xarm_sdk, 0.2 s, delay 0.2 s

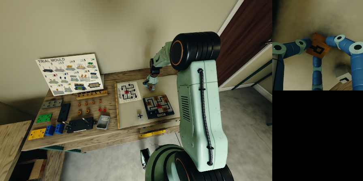R 523 -24 39, 0 1 -100, 100 -4 0, 31, tips 0 -21 145, 22 12 146, -22 12 146. Base. Camera 44 197 682, 58 -11 -80, -18 -98 0
arm.set_servo_cartesian([522.7, -23.9, 38.6, -179.8, -0.4, 87.8])
arm.set_gripper_position(188)
arm.move_thumb(0.0, -20.9, 145.5)
arm.move_index(22.5, 11.7, 146.3)
arm.move_middle(-22.1, 11.7, 146.3)
base.move(0.0, 0.0, 0.0)

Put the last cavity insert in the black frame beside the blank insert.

arm.set_servo_cartesian([508.7, -21.4, 78.4, -179.8, -0.4, 82.0])
arm.set_gripper_position(101)
arm.move_thumb(0.0, -12.6, 142.2)
arm.move_index(4.5, 5.7, 139.3)
arm.move_middle(-4.4, 5.2, 139.1)
base.move(-0.2, 0.1, 0.0)
